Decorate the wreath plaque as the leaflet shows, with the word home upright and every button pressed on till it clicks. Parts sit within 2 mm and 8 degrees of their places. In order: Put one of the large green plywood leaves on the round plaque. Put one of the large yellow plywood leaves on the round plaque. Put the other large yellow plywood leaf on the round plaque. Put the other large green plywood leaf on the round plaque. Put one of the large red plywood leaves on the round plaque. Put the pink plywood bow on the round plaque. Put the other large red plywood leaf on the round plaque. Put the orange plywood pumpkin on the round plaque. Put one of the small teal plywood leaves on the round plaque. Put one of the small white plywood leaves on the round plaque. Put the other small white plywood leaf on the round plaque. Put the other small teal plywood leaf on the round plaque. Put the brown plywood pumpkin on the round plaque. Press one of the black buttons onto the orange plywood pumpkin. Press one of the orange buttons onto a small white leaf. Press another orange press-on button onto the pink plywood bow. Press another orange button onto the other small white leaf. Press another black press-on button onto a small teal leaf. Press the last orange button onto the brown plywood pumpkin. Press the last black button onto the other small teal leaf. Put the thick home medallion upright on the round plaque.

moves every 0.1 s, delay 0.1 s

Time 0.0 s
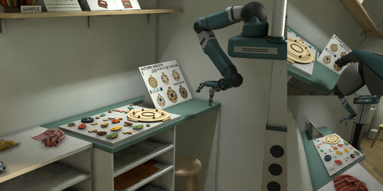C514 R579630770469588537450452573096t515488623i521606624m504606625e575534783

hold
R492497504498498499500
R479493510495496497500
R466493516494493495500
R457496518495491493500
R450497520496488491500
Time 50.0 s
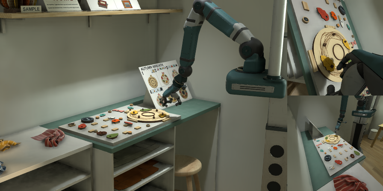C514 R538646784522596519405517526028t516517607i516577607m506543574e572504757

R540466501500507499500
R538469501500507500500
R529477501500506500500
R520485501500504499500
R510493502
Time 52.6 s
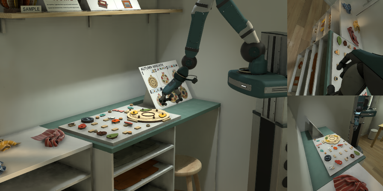C514 R531628719510596528405518474028t516517607i516577607m506543574e576487713

B500500548
B500500539
B500500528
R500500501 B500500516
B502500505
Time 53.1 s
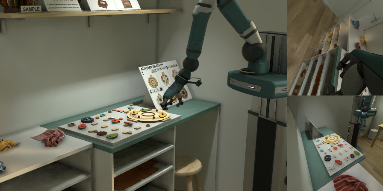C514 R531628701506596529410518459028t516517607i516577607m506543574e577487702

B508500500
R499500500 B518500499
B530500500
B540500500
B549500500
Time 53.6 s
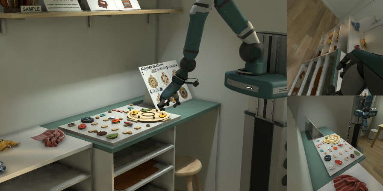C514 R525628697505596529411517458028t516517607i516577607m506543574e571487698

B557500500
B563500500
B567500500
B570500500
B570500501
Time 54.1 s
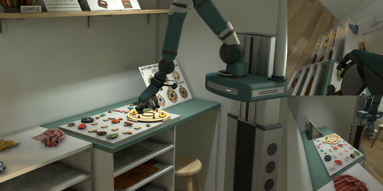C514 R498628684505596529411518458028t516517607i516577607m506543574e544487685

B568500501
B564500500
B559500500
B552500500
B543500500
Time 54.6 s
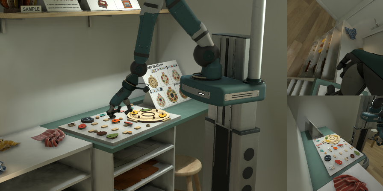C514 R467628668505596529411518458028t516517607i516577607m506543574e514487669

B534500500
B523500500
B511500500
B503500496
B500500485
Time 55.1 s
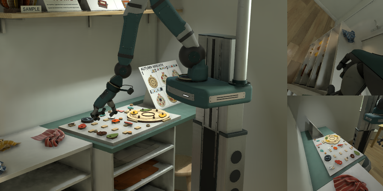C514 R453628660505596529411518458028t516517607i516577607m506543574e500487662

B499500470
B499500456
R500500501 B500500445
B500500436
B500500428
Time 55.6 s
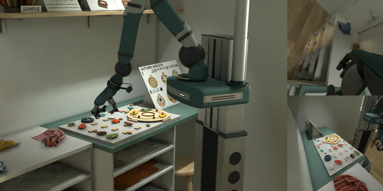C514 R453628673509596528407518469028t516517607i516577607m506543574e499487669

B500500423
R500500501 B500500422
B500500424
B500500428
B500500434
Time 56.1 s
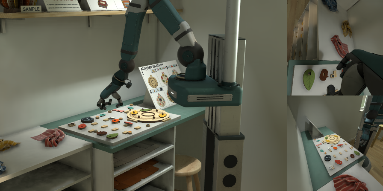C514 R458628703516596525402518495028t516517607i516577607m506543574e501487686

B500500444
B500500456
R500500499 B500500469
B500500482
hold
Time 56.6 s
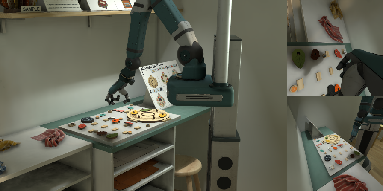C514 R465628721520596522402518513028t516517607i516577607m506543574e505487697

R500500500
hold
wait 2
Ri500501502
Rt502496508i499506510
Rt502486515i498517516
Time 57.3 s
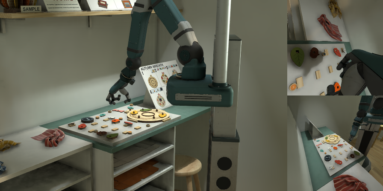C514 R466628722520596521403518515028t516517607i516577608m506543574e505487698

Rt498477515i500522513
Rt499477508i501516506
hold
Rt499494499i500504499
Rt499497499i500503499
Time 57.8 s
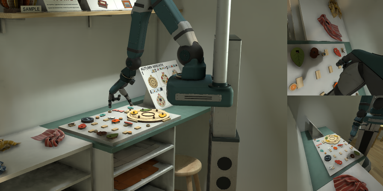C514 R466628722520596521403518515067t516491624i515603625m506543574e505487698

hold
R500501499499501501500t500512501i500488501
R498504496498505503500t500517502i500484502
R496510491495511506500t500515501i500486501
R493518483491519511500t500511500i500489500
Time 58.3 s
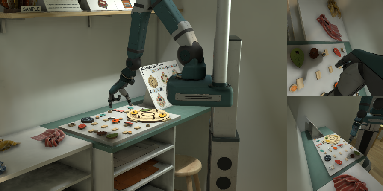C514 R466628722519596519403516517055t516499625i515594625m506543574e505487698

R491524477487525516500t500502500i500497500
R490527473485528518500t500501500
R490529472483528519500t500505500i500496500
R490529472482526519500t500516499i501485499m500500497
R491526475482523518500t500499500i500500499m500500499
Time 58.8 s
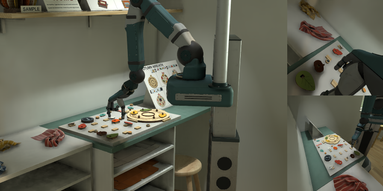C514 R461641709496600492416501555042t516508625i515585626m506543574e490500700

R493520481486517513500t500498500i500503500m500500501
R496512488491510508500
R499505494496504504500
R500502498
hold
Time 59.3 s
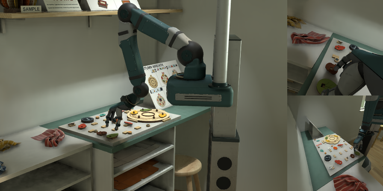C514 R457649700472593475434500575037t515511625i515583625m506543574e478515700

hold
R500509499
R501519499
R501524499
R501523499
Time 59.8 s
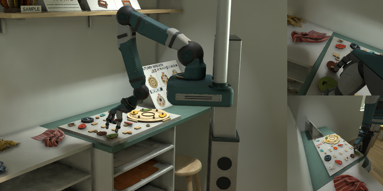C514 R457653700472593475433500575037t515511625i515583626m506543575e476519701

R500516499
R500509500
hold
hold
hold
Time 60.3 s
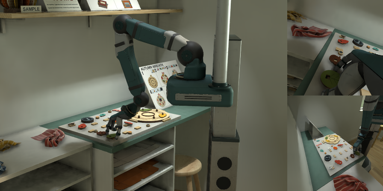C514 R457660699472593475433500575037t515511625i515583626m506543575e473527702

Rt500505500i500495500
hold
Rt500505500i500495500
Rt500504500i500495500
Rt500504500i500495500
Rt500504500i500495500
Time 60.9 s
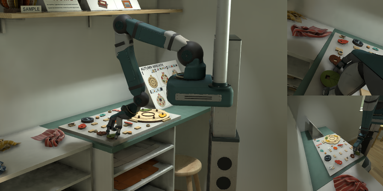C514 R457660700472593475433500575029t516516625i515577626m506543575e473527702

Rt500502499i500497499m500500499
Rt500503499i500497499m500500497
Rt500505499i500495499
R500498500m500500497
R500494500m500500497
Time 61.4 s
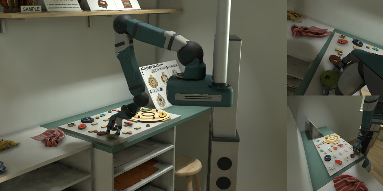C514 R457660700472593475433500575027t515517624i515575625m506543572e473527702

R500490500
R500487500
R500487500
R500490500
hold
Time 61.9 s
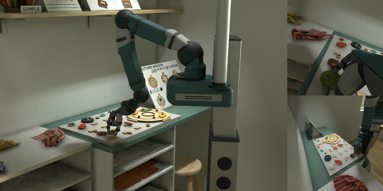C514 R458655700472593475433500575027t515517624i515575625m506543569e475522701

hold
hold
R503499504503497496500
R505498510506492491500
R509497518510485483500
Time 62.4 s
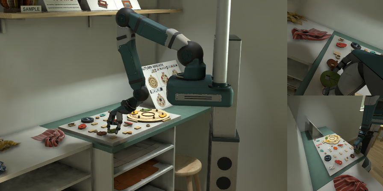C514 R458654701476594477431501572027t515517624i515575625m506543569e476520701

R513496526513477477500
R516496531513471473500
R517497532510468472500
R517498532507466473500
R518499533504464474500
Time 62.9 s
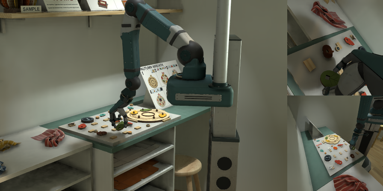C514 R467653715524597498410523536027t515517624i515575625m506543569e486508706

R520500533500463476500
R521501532497462478500
R522501532494461480500
R523501532491461482500
R525501532487461485500
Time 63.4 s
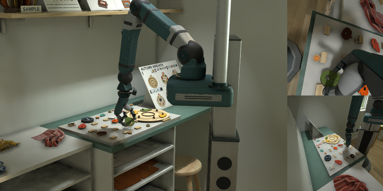C514 R478653733552582524422557474027t515517624i515575625m506543569e492508714

R526501531484462487500
R526500531481463491500
R527499531479464494500
R528499532476466497500
R528498533474468501500
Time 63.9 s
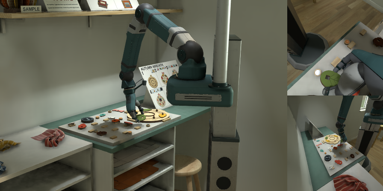C514 R492652751546582533470550419027t515517624i515575625m506543569e498515728

R528497534472469505500
R527496534471472509500
R525499532473476511500
R521503527478482512500
R511506516487490507500
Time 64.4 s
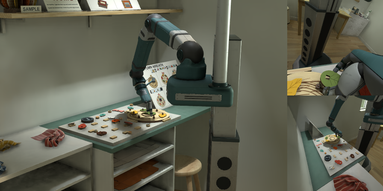C514 R507651768523597507515503401027t515517624i515575625m506543569e510528743

R502507505495496502500
R497506499t499505500m500501499
hold
R499500500501500500500
R500500500
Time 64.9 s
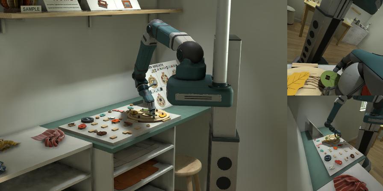C514 R508654770519598500521496402027t514517625i515575625m506544568e512535747

hold
hold
R500501501501500500500
R500502502501501500500
R500503502501501500500
R500504502501501500500
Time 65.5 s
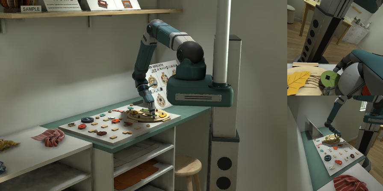C514 R508654771519598501520497402027t514517625i515575625m506544568e512535747

R500504501
R500503500
R499502500
R499502499
R500502499
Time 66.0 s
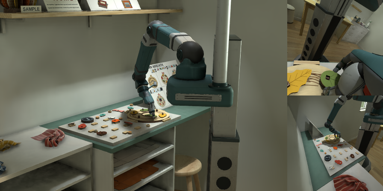C514 R508656772519598502520498402027t514517625i515575625m506544568e512536747

R500502499
R500502500
R500503500
R500503500500500500500
hold
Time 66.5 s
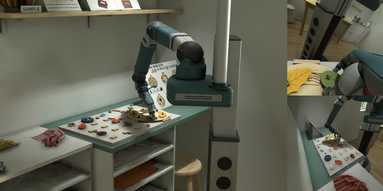C514 R508657771519598502520498402027t514517625i515575625m506544568e512537747

hold
hold
Rt500502500i500498500
Rt500499500i500499500
Rt500498500i500502500
Rt500496500i500504500
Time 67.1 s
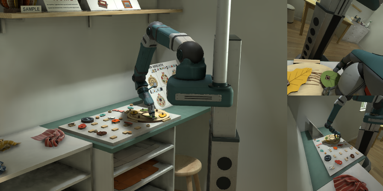C514 R508658771519598502520498402028t514516625i515575625m506544568e512538748

Rt500494500i500507500m500500502
Rm500499504
Rt501498500m500499504
Rm500500503
Rm500500502
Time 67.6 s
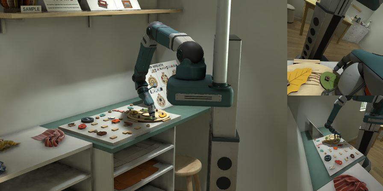C514 R508658771519598502520498402037t514510625i515582625m506543572e512538748

hold
Rm500500501
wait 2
R499492499
R496484498503500500500
R482481492511502499500
R467484486519505498500
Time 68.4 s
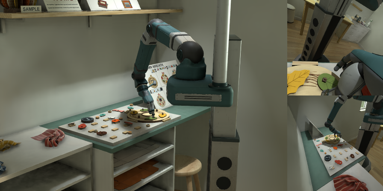C514 R506654771519598505519502402037t515511625i515582625m506544574e512534746

R456490481524508499500
R453497479526510502500
R453500480526512506500
R453501482525514509500
R453501483522515512500
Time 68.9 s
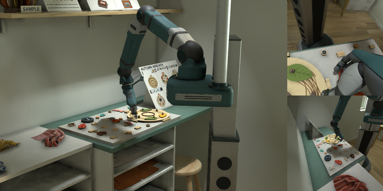C514 R482650761520588543501544410037t515511625i515582625m506544574e499518731

R453501483520515515500
R453501483518516518500
R453501482515517520500
R451501482512518522500
R450501482510518524500
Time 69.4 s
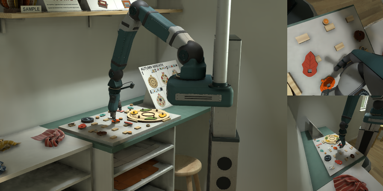C514 R460650753513576563465563431037t515511625i515582625m506544574e491512717

R450501482507517526500
R451500481504517527500
R451500481502516529500
R452500481499515530500
R454500483497514529500
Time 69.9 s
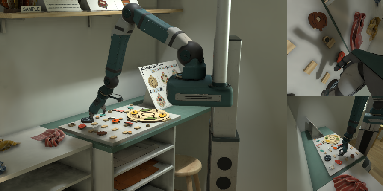C514 R433650744497573568418538456037t515511625i515582625m506544574e483515709

R457501484495512527500
R467501488495509522500
R479501492497505515500
R490500496499502508500
R496500498
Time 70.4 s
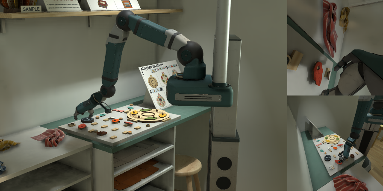C514 R416650737481574564405501470037t515511625i515582625m506544574e476523705

R499501499
hold
hold
hold
R500510500t500502500i500497500
R500519499t500511499i501488499m500500498
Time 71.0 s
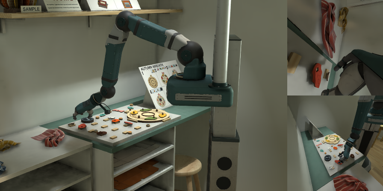C514 R415650737480574564405500470037t515511625i515582625m506544574e476524704

R500524499t500504500i500495500m499500500
R499522500t500499500i500503500m500500501
R500516500
R500509500
R500504499
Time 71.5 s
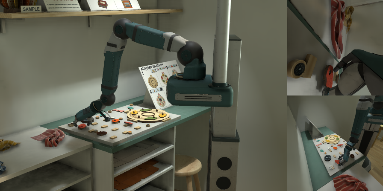C514 R415660737480574564405500470032t515514625i515580625m506544574e473533706

hold
hold
hold
Rt500505500i500495500
hold
Rt500505500i500495500
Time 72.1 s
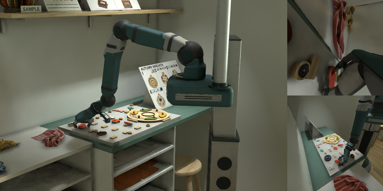C514 R415661737480574564405500470030t515516625i515578625m506544574e472534706

Rt500504500i500496500
Rt500504500i500496500
Rt500504500i500496500
Rt500502499i500498500m500500499
Rt500503499i500497500m500500497
Rt500505499i501495499
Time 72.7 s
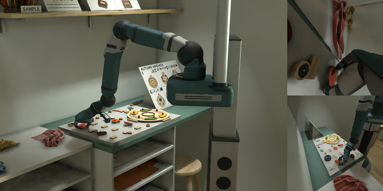C514 R415661737480574564405500470024t515520625i515574625m506544574e472534706

Rm500500497
Rm500500497
hold
hold
R500500500497502499500
